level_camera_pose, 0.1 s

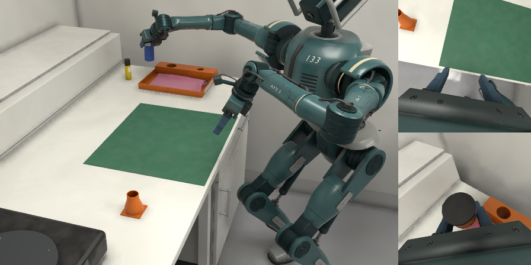R -230 647 1929, -42 63 65, 84 0 54, 44. L 71 657 1196, -44 89 14, 30 0 95, 70. Base. Camera 824, 0 50 87, 100 -1 0
R443662732458563565584500554044 L518664549456589514530500595070 B500500500

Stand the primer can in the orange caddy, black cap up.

R453661740456564563582500557034 L518664549456588514530500595070
